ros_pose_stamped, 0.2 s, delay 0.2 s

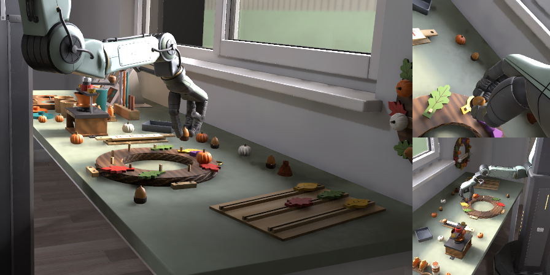R 3 545 85, 0 1 -100, 1 100 1, 16, tips 20 38 148, 31 73 150, 8 73 149, -14 51 68. Base. Camera 1035 -559 380, -64 74 -20, 75 66 5
pose: {position: {x: 0.0029, y: 0.5450, z: 0.0854}, orientation: {x: 0.007, y: 1.000, z: 0.003, w: 0.001}}
gripper: {position: 0.0158}
thumb: {thumb_x: 0.0196, thumb_y: 0.0380, thumb_z: 0.1482}
index: {index_x: 0.0309, index_y: 0.0727, index_z: 0.1496}
middle: {middle_x: 0.0076, middle_y: 0.0732, middle_z: 0.1494}
ring: {ring_x: -0.0136, ring_y: 0.0513, ring_z: 0.0678}
base: {forward: 0.0000, left: 0.0000, turn_left: 0.000}

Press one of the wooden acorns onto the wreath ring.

pose: {position: {x: -0.0018, y: 0.5407, z: 0.0769}, orientation: {x: 0.006, y: 1.000, z: 0.002, w: 0.000}}
gripper: {position: 0.0014}
thumb: {thumb_x: 0.0204, thumb_y: 0.0468, thumb_z: 0.1460}
index: {index_x: 0.0302, index_y: 0.0690, index_z: 0.1484}
middle: {middle_x: 0.0075, middle_y: 0.0685, middle_z: 0.1475}
ring: {ring_x: -0.0135, ring_y: 0.0505, ring_z: 0.0683}
